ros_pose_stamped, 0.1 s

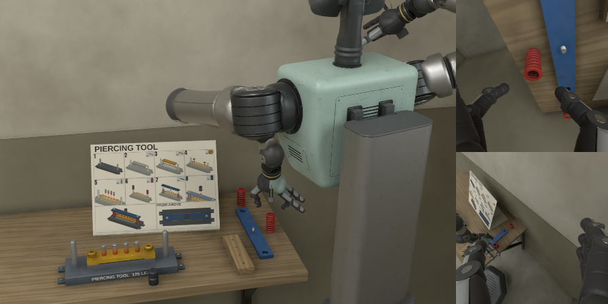R 412 -347 631, 71 34 -62, 52 -85 13, 126, tips 0 -75 145, 23 74 147, 0 74 147, -23 74 147. L 447 -57 103, 29 -21 -94, 60 80 0, 64, tips 0 42 145, 23 -103 129, 0 -40 146, -23 -100 132. Base. Camera -1102 933 1106, 81 -43 -41, -47 -88 1
right_pose: {position: {x: 0.4115, y: -0.3473, z: 0.6308}, orientation: {x: -0.857, y: -0.271, z: -0.434, w: 0.059}}
right_gripper: {position: 0.1261}
right_thumb: {thumb_x: 0.0000, thumb_y: -0.0753, thumb_z: 0.1451}
right_index: {index_x: 0.0230, index_y: 0.0736, index_z: 0.1467}
right_middle: {middle_x: 0.0000, middle_y: 0.0736, middle_z: 0.1467}
right_ring: {ring_x: -0.0230, ring_y: 0.0736, ring_z: 0.1467}
left_pose: {position: {x: 0.4468, y: -0.0573, z: 0.1032}, orientation: {x: 0.310, y: 0.934, z: -0.055, w: 0.171}}
left_gripper: {position: 0.0643}
left_thumb: {thumb_x: 0.0000, thumb_y: 0.0421, thumb_z: 0.1446}
left_index: {index_x: 0.0230, index_y: -0.1027, index_z: 0.1291}
left_middle: {middle_x: 0.0000, middle_y: -0.0400, middle_z: 0.1464}
left_ring: {ring_x: -0.0230, ring_y: -0.0995, ring_z: 0.1319}
base: {forward: 0.0000, left: 0.0000, turn_left: 0.000}

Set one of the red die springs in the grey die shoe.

right_pose: {position: {x: 0.4115, y: -0.3473, z: 0.6308}, orientation: {x: -0.857, y: -0.271, z: -0.434, w: 0.058}}
left_pose: {position: {x: 0.4467, y: -0.0570, z: 0.0988}, orientation: {x: 0.310, y: 0.934, z: -0.054, w: 0.171}}
left_gripper: {position: 0.0640}
left_thumb: {thumb_x: 0.0000, thumb_y: 0.0403, thumb_z: 0.1446}
left_index: {index_x: 0.0230, index_y: -0.1020, index_z: 0.1296}
left_middle: {middle_x: 0.0000, middle_y: -0.0386, middle_z: 0.1464}
left_ring: {ring_x: -0.0230, ring_y: -0.1035, ring_z: 0.1280}
